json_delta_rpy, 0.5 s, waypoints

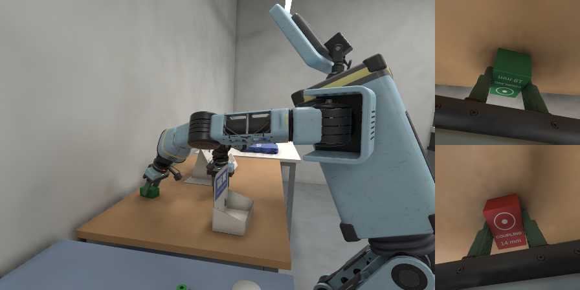R 526 59 21, 4 -9 -100, 94 35 0, 44. L 744 272 23, 47 9 -88, -18 98 0, 44. Base. Camera -97 924 407, 59 -79 -17, -80 -60 2

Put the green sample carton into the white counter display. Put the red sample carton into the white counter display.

{"right": {"position": {"x": -1.1, "y": -1.1, "z": 28.0}, "rotation": {"roll": 0.1, "pitch": -0.1, "yaw": 0.0}, "grip": 0.35}, "left": {"position": {"x": -2.1, "y": 0.5, "z": 30.9}, "rotation": {"roll": 0.1, "pitch": 0.2, "yaw": 0.0}, "grip": 0.35}, "base": {"forward": 0.1, "left": -0.5, "turn_left": 0.0}}
